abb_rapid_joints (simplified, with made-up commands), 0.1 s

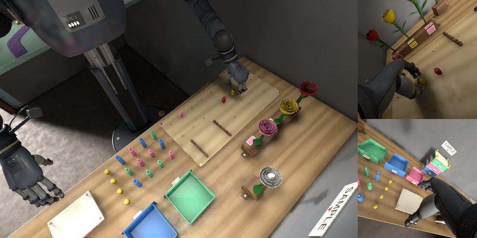R joints 43 82 -63 133 -141 59 -117, 430 -310 214, 0 0 -100, 100 0 0, 96, tips 15 -12 123, 21 106 124, 4 106 125, -13 107 122, -28 104 102. L joints -28 48 6 109 30 -45 26, 390 430 40, 0 0 -100, -99 -15 0, 27, tips 15 -26 124, 24 -69 125, 7 -68 125, -10 -40 66, -21 -39 59. Torso joints 820. Base. Camera 772 -32 742, -48 21 -85, 54 84 -10
T_ROB_R: MoveAbsJ [43.0,82.0,-63.4,132.9,-141.4,58.9,-116.7], v10, fine, tool0;
T_ROB_R: g_MoveTo 96.0;
T_ROB_R: Set_thumb [15.0,-12.0,123.1];
T_ROB_R: Set_index [21.1,105.7,124.2];
T_ROB_R: Set_middle [4.0,106.3,125.3];
T_ROB_R: Set_ring [-12.5,106.7,121.6];
T_ROB_R: Set_little [-28.1,104.4,102.2];
T_ROB_L: MoveAbsJ [-27.7,47.7,5.6,108.8,29.6,-45.1,26.5], v10, fine, tool0;
T_ROB_L: g_MoveTo 27.3;
T_ROB_L: Set_thumb [15.2,-26.4,123.8];
T_ROB_L: Set_index [23.6,-69.2,125.0];
T_ROB_L: Set_middle [6.5,-68.3,124.5];
T_ROB_L: Set_ring [-10.0,-40.1,65.8];
T_ROB_L: Set_little [-21.0,-39.0,59.3];
Set_torso [819.5];
Set_base [0.0,0.0,0.0];

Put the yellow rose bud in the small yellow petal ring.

T_ROB_L: MoveAbsJ [-27.2,47.1,4.9,107.8,29.0,-44.3,26.3], v60, fine, tool0;
T_ROB_L: g_MoveTo 21.0;
T_ROB_L: Set_thumb [15.2,-32.4,122.8];
T_ROB_L: Set_index [23.6,-66.2,125.0];
T_ROB_L: Set_middle [6.5,-65.3,124.5];
T_ROB_L: Set_ring [-10.0,-40.1,63.8];
T_ROB_L: Set_little [-21.0,-39.0,57.3];
